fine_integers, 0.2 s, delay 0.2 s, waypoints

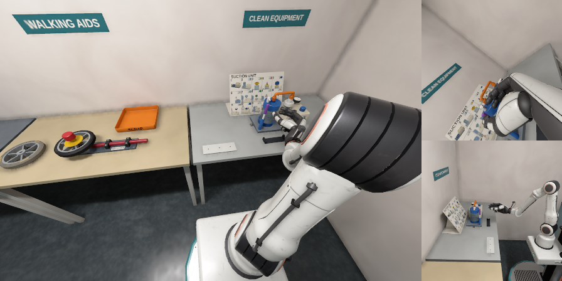R 572 -297 244, 96 26 -2, 26 -96 -2, 30, tips 21 41 177, 34 92 178, 10 92 178, -14 57 94, -30 55 85. Base. Camera 19 144 691, 67 -9 -74, -14 -99 0
57167,-29723,24419,-20984,-2564,-20433,2991,2117,4102,17695,3389,9202,17839,951,9243,17821,-1385,5708,9396,-3002,5508,8492,0,0,0

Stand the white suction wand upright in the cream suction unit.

55160,-28884,25780,-21050,-2709,-20353,3070,2132,4072,17695,3387,9130,17836,947,9161,17817,-1389,5722,9315,-2965,5500,8500,26,-41,0
